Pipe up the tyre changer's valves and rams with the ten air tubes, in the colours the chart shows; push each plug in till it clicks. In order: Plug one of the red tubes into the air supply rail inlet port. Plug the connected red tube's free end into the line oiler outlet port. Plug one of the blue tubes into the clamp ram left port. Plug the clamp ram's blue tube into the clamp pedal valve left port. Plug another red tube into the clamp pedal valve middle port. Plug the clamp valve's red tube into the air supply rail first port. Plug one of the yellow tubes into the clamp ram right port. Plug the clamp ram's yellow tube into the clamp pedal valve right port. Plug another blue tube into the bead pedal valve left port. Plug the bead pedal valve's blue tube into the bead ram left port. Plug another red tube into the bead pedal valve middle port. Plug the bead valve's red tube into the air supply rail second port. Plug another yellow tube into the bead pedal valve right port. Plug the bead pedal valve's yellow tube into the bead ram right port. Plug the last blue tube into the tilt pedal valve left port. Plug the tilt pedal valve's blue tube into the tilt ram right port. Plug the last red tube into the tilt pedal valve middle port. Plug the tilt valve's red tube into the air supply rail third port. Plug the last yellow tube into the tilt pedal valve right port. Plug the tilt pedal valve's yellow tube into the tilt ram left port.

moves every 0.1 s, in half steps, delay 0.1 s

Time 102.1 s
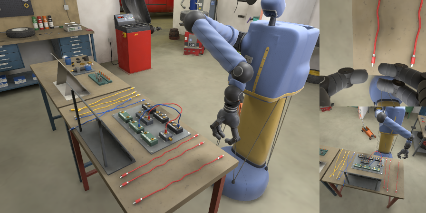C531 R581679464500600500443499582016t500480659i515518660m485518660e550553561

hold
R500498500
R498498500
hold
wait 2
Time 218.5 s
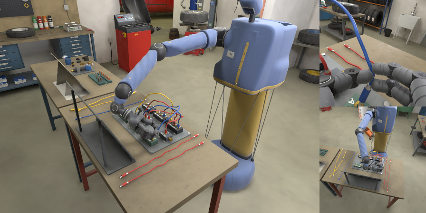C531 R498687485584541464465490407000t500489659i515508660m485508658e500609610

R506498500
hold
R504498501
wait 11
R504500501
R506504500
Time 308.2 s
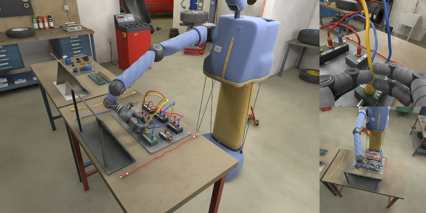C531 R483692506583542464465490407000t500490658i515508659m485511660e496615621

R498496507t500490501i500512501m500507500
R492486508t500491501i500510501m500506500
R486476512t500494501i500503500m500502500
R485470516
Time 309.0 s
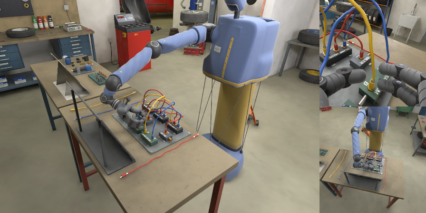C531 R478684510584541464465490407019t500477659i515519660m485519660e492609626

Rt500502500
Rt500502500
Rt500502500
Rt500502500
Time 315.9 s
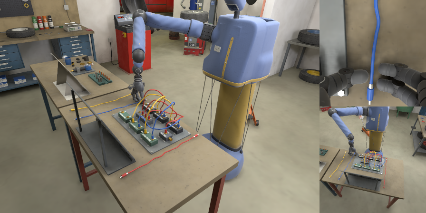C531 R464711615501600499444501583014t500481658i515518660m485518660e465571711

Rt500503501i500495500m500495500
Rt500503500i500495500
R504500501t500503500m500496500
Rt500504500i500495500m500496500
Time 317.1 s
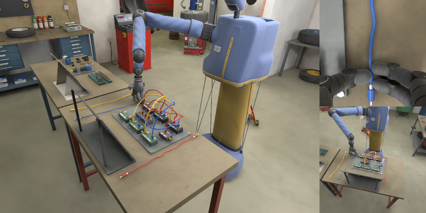C531 R463711615500600500444500583000t500487658i515507660m485511659e465571710

Rt500519487
R502498501i500484490
Rm500488493
hold
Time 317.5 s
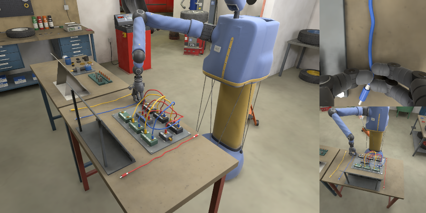C531 R464711615500600500444500583000t500489658i515507659m485506658e465571710

R502494501
R502488501t500519487
R504476499t500517489i500485492m500490494
R504464499t500514491i500487493m500492495
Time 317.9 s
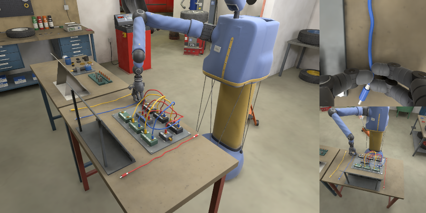C531 R463711615500600500444500583000t500489658i515507659m485506658e465571711

R504450499t500511494i500490495m500494497e506474507
R504452499t500509495i500491496m500495498e506474507
R504472499
Rm500495497
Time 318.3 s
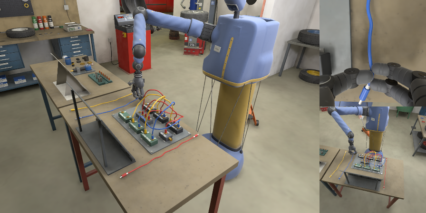C531 R464702615500600500444500583000t500489659i515507660m485506659e466565712

Rt500510494
hold
R502496501i500490495
hold
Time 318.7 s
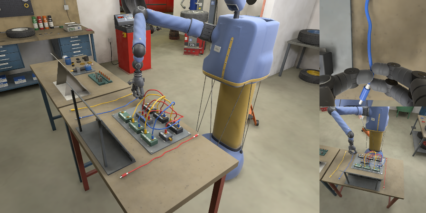C531 R464701615500600500444500583000t500489659i515507661m485506659e466565712

R505496503
hold
hold
R489466507499500502500
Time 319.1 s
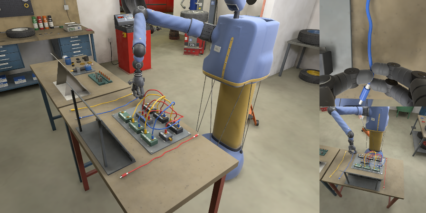C531 R464701616500600500444500583000t500489659i515507661m485506659e466565713

R475434515497500505500
R460408522496500507500
R449398527494500510500e518454557
R440394532493500512500e522454563
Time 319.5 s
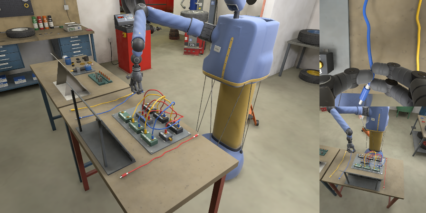C531 R460693618498600498444500583000t500489659i515507661m485506659e468560720

R434396533493500514500e520462565
R428398534493500514500t500511493m500494496e520470565
R427404537491500515500e520476565
R423408540492500516500e521482567
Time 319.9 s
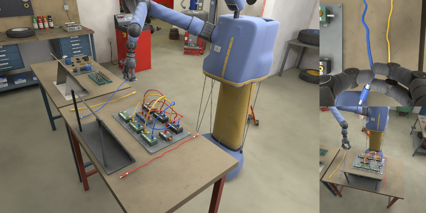C531 R443668625488599492444500583000t500489659i515507661m485506659e473550735

R423408540492498518500t500512492i500489494m500493496e522486563
R421410538490498519500t500514491i500487493m500491495e521492561
R419410541490500517500t500516489i500486491m500490493e521494559
R419410541490500517500t500518487i500484490m500488492
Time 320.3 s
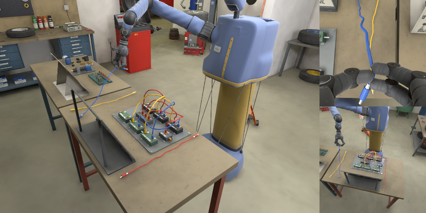C531 R425649634476596484443499582000t500489659i515507661m485506659e478546749

R419410541490500519500t500519486i500482489m500486491
R419412541490500519500t500520485
R421410538490500519500e517500543
R424408533487500524500e517502545
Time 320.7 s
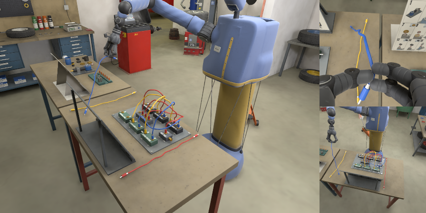C531 R407630642465591477443498582000t500490659i515507661m485506659e482546761

R436414518486500528500m500486491
R493460479486500526500
R552510436487500524500
R584544417492498518500i500481489e490518492
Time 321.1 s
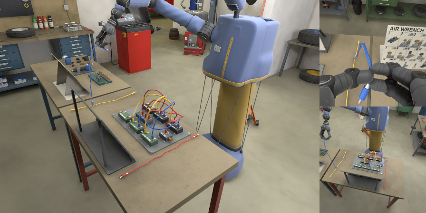C531 R394615645451581469443497582000t500490659i515507661m485506659e485546769

R591556420495498512500e486508477
R593560425496498507500t500519486i500482489m500487491e484506467
R591562428495498505500t500516489i500485491m500490493e479506458
R589562428495498505500t500513491i500488493m500492495e477506448
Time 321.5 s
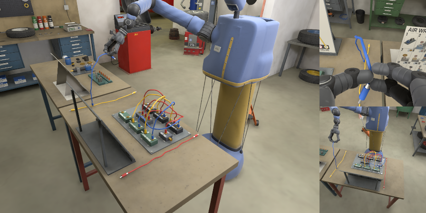C531 R412626628443574465443494582000t500490659i515507661m485506659e482547763

R591560428497498505500t500510494i500490495m500494497e475500434
R589558428497500505500e475498424
R589558426496500507500e476498413
R591560426496498507500e478500402
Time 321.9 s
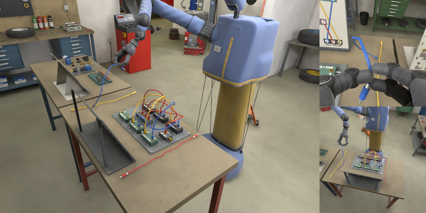C531 R431639613440571463443494582000t500489659i515507661m485506660e478545748

R591560428497498505500m500494496e479502392
R591560428497498505500e481506381
R589560428497498505500e486508371
R589560428497498505500
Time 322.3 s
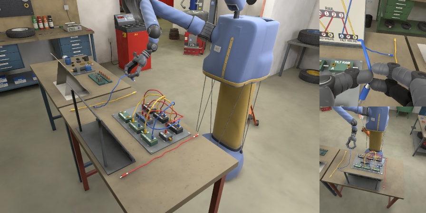C531 R450653597437567461442493581000t500489659i515507661m485506660e473544723

R589560428498498507500
R588566431496500507500
R581568435496500507500e516532341
R562570452498500507500t500511493i500489494m500493496
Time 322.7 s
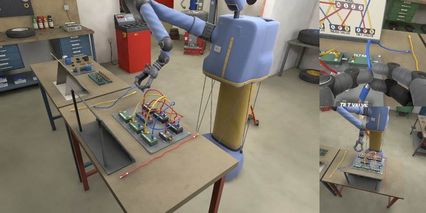C531 R468667582434563459442493581000t500489659i515507661m485506660e474547690

R542568469498500507500i500490494m500494496
R520560489496500507500
R506546499
R504526501499500502500
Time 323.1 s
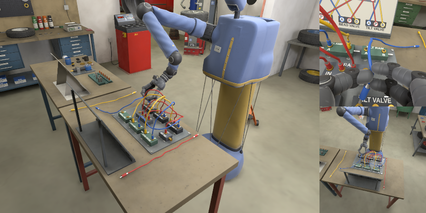C531 R477682574431559457442492581000t500489659i515507661m485506660e477556666

R504506499
hold
hold
hold
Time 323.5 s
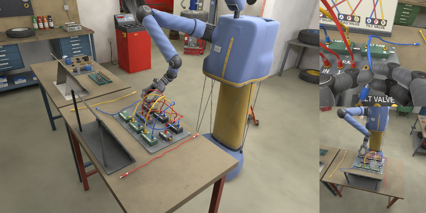C531 R477685574431558457442492581000t500489659i515507661m485506660e476559664

hold
hold
R502498500
hold
R504498499
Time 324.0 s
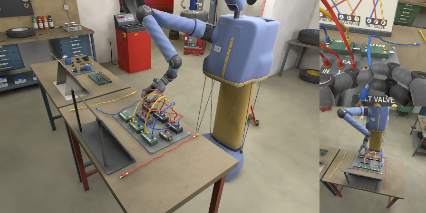C531 R477685574431558457442492581000t500489659i515507661m485506659e476559664

hold
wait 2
R509502504
R514506507
R511508503
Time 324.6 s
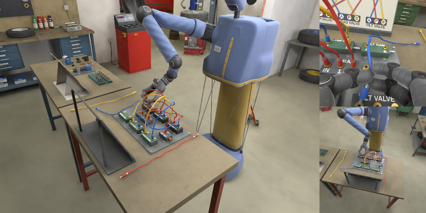C531 R478686574431558457442492581000t500489659i515507661m485506659e476559664

R506508500
hold
hold
hold
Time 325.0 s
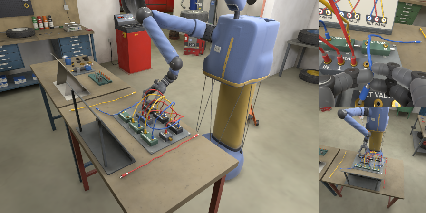C531 R478688575431558457442492581000t500489659i515507661m485506659e476561663

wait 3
R504498499
hold
hold
R504496499
hold
R504498499
R504500499
R502502500
R502504500
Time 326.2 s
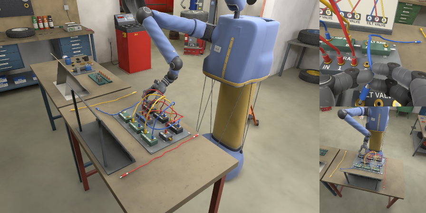C531 R479688575431558457442492581000t500489659i515507661m485506659e476561662

R504506499
R504508499
R506506499e500504498
R511502501e502502493
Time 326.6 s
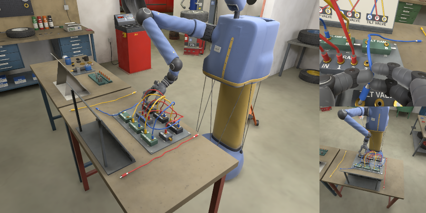C531 R478690574431558457442492581000t500489660i515507661m485506659e476563662

R521496503
R532490506t500512491i500488493m500492495
R539488507t500514490i500486492m500490494
R541492506t500515489i500485491m500489493e523486459
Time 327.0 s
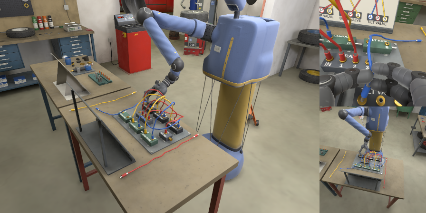C531 R481689575431558457442492581000t500490659i515507661m485507660e478561659

R532496504t500513491i500487493m500491495e530476455
R519502501e526478465
R508506500m500490494e514490482
Rt500514490i500486492
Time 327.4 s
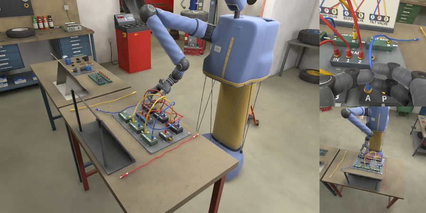C531 R487687576431557457442491581000t500490659i515507661m485507660e484556650

Rm500489493
Rt500515490
Rt500515489i500485491
Rt500516489m500488492
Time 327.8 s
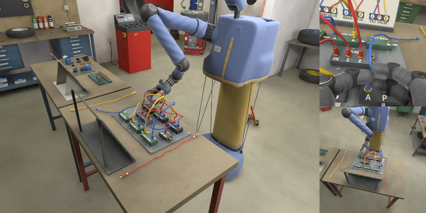C531 R487688576431558457442491581000t500490659i515507661m485507660e484555649

Ri500484491
Rm500487492
Rt500517488
Ri500483490m500487491
Rt500518487m500486491
hold
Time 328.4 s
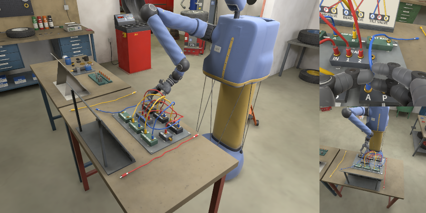C531 R487688576430558457442491581000t500490659i515507661m485507660e485555649

Ri500482489
R504508499t500519486m500485490
R506514499
R506518499t500520485i500481488
R503520497m500484489
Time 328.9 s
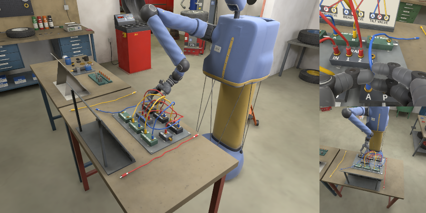C531 R487689576431557457442491581000t500490659i515507661m485507660e484555649

R503524497m500484490
R506520499
R506520499
hold
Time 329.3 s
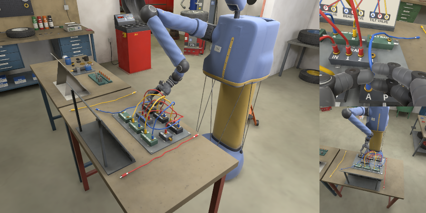C531 R487690576431557457442491581000t500490659i515507661m485508660e484557649

hold
R506514499t500519486i500481489m500484491
R506508499t500512490i500489492m500491494
R506504499t500499496i500502497m500503498
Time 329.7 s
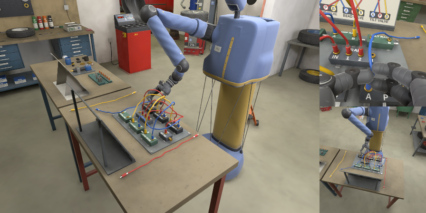C531 R487690576431558457442491581000t500490659i515507661m485508660e484557649

R508500500t500491499i500510499m500510500
R513492503t500489500i500511500m500511501
R517484510t500489503i500511502m500510502
R519476512t500495501m500504501e512480491
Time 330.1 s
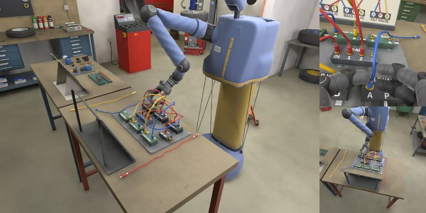C531 R488689576431558457442492581011t500482657i515516659m485516659e484556649

R521470509t500499501i500502501e530458478
R523460502t500501500i500499500m500499500e541436475
R520450497e535440491
R514464497t500501500
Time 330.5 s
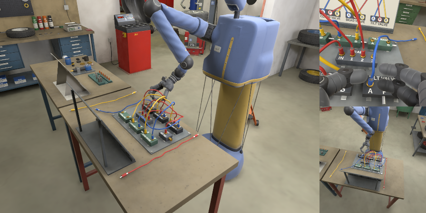C531 R492682577431557456442492581017t500479659i515519660m485519660e491546644

hold
hold
hold
hold
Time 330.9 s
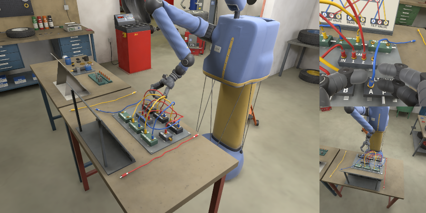C531 R492679577431558457442492581016t500480659i515519660m485518660e493542644

hold
R512466505503504487500
R517430510506508474500
R518398514505514462500
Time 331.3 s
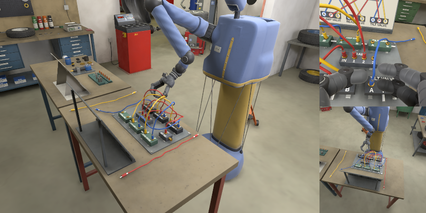C531 R493677577432560458443493582016t500480659i515519660m485518660e492540648

R519382512503520454500e478426660
R514368505499528453500e493430646
R506372500491538455500e499448622
R486392501484552454500
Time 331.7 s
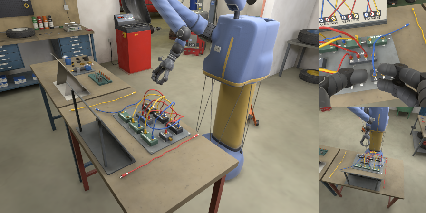C531 R496651580449581469460510591016t500480659i515519660m485518660e489523677

R464418505481564455500
R447444509480570460500
R441462511481572464500e478522553
R437474512482574467500e478526543
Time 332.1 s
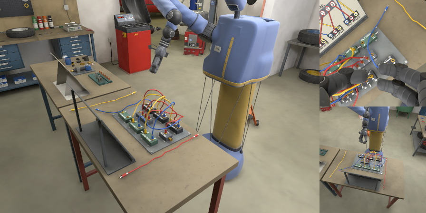C531 R488636582464591478512528595016t500480659i515519660m485518660e487521695

R437480512482574469500e477530532
R435486512484574471500e477532524
R431490513487576472500e482526517
R431494513489578474500e497506505
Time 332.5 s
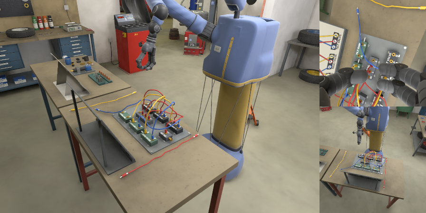C531 R473633585475595484567529569016t500480659i515519660m485518660e483526703

R431494511492576477500e498504499
R439494511493568481500e490518494
R447498511496560484500e488522493
R457498509497550488500e497506488
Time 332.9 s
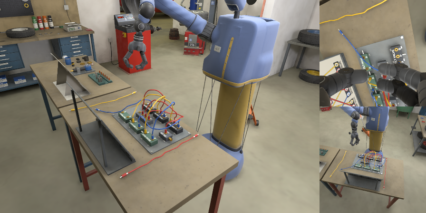C531 R459633587484598490596517522016t500480659i515519660m485518660e482528704

R468496506498538492500e507490486
R486494503499520496500e506490490
hold
R504496499
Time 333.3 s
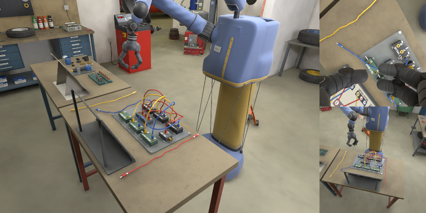C531 R453632589488599492599512499016t500480659i515519660m485518660e482527702

hold
hold
hold
R504498499 B503503500
B512511500
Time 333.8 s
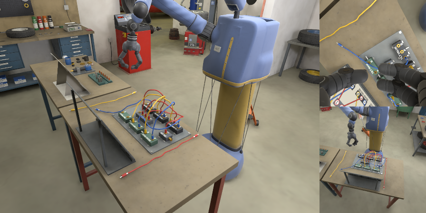C531 R453633589488599492599512499016t500480659i515519660m485518660e482526702

B522521500
R501502489502500500500 B530528499
B532530500
R502496500 B527526500
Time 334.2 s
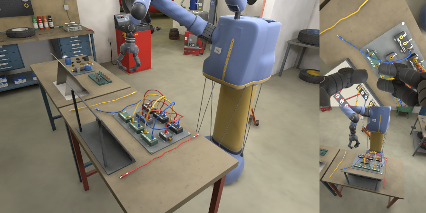C531 R450633575488599492599512499016t500480659i515519660m485518660e480527689

B517516500
hold
hold
hold
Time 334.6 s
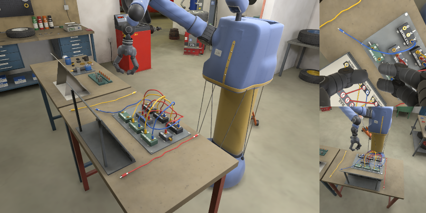C531 R449632567488599492599512499016t500480659i515519660m485518660e479526681

hold
hold
hold
hold
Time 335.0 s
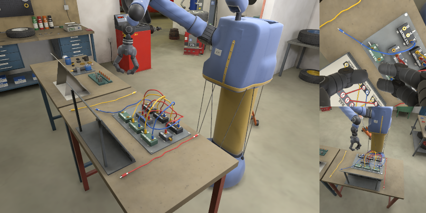C531 R449633567488599492599512500016t500480659i515519660m485518660e478527680

hold
hold
hold
R490502500500514498500
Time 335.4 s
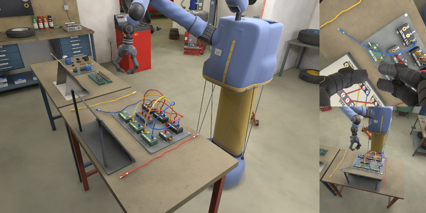C531 R449633568488599492599512499016t500480659i515519660m485518660e478526680

R474504504497530497500
R459506510497544495500
R450508515496556493500
R440512517496568491500e482534492
